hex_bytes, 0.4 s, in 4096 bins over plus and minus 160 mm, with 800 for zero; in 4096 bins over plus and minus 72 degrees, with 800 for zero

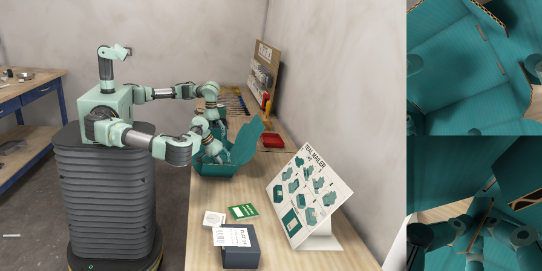R 149 660 1107, 60 80 -3, 1 3 100, 0, tips 0 -9 147, 4 4 145, -6 4 145. L 81 595 1309, 8 99 -9, -1 9 100, 109, tips 0 62 147, 54 -32 147, -55 -31 146. Base. Camera 721, 3 42 91, 100 -6 0

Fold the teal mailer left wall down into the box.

800805800800800800DE08008008008008008008008008008BDC306C28AC7618173B4800800800800800800800800800800800800
